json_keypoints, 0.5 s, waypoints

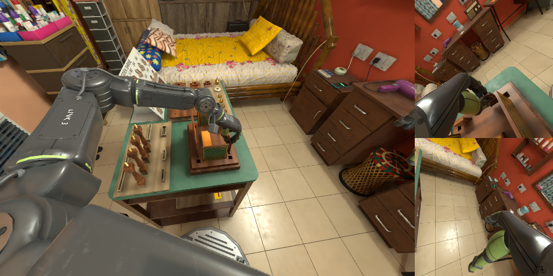R 409 -322 1118, 0 0 -100, 96 -26 0, 96, tips 15 -12 123, 21 106 124, 4 106 125, -13 107 122, -28 104 102. L 486 54 878, -1 2 -100, -40 92 2, 1, tips 16 -42 124, 22 -58 125, 4 -58 125, -10 -40 67, -21 -39 60. Base. Head 18 50. Camera 96 22 1353, 61 20 -77, 31 -95 0
{"right": {"points": [409.9, -322.3, 1237.7, 353.4, -306.5, 1118.0, 465.3, -337.2, 1117.4], "thumb": [14.9, -12.0, 123.1], "index": [21.1, 105.7, 124.2], "middle": [3.9, 106.3, 125.3], "ring": [-12.5, 106.7, 121.6], "little": [-28.2, 104.4, 102.2]}, "left": {"points": [486.6, 51.9, 998.2, 481.5, 64.0, 878.5, 489.9, 44.5, 878.0], "thumb": [15.9, -41.7, 123.8], "index": [21.6, -58.3, 125.4], "middle": [4.5, -57.6, 124.9], "ring": [-9.9, -40.2, 66.6], "little": [-21.4, -38.9, 60.1]}, "base": [0.0, 0.0, 0.000], "head": [0.314, 0.874]}

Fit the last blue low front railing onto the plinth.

{"right": {"points": [409.7, -321.8, 1237.8, 353.3, -306.0, 1118.1, 465.2, -336.7, 1117.6]}, "left": {"points": [483.0, 52.2, 977.9, 479.8, 61.4, 857.9, 487.6, 42.9, 858.0], "thumb": [16.0, -54.2, 119.0], "index": [21.1, -51.8, 123.2], "middle": [4.7, -52.3, 122.6], "ring": [-10.8, -40.2, 66.1], "little": [-21.0, -39.0, 60.4]}, "base": [0.0, -0.1, 0.000]}
